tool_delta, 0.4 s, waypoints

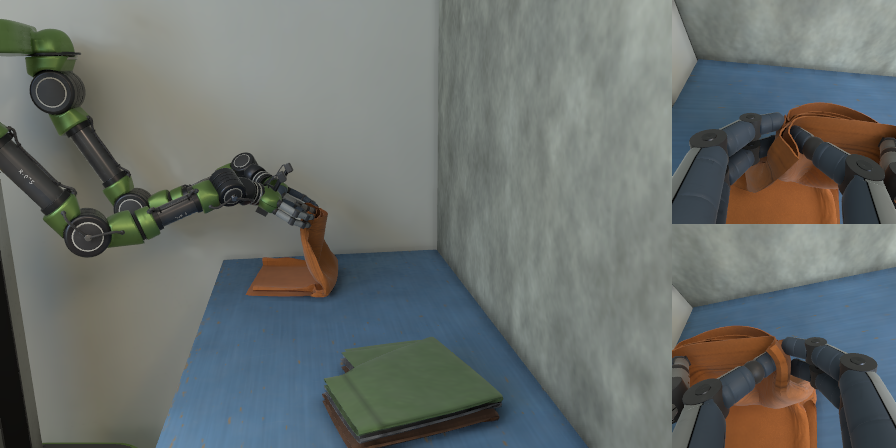R -87 399 1652, 87 50 3, -1 7 -100, 2, tips 0 -11 142, 12 7 143, -12 10 144. L -81 399 1763, 86 50 -8, -5 -7 -100, 1, tips 0 10 142, 12 -8 144, -12 -8 144. Base. Camera 1408, -1 24 97, 100 3 0

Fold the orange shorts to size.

R453500480504501498498t500525486i500486492m500482491 L453497480500500500499t500477486i500517491m500518491 B500500500
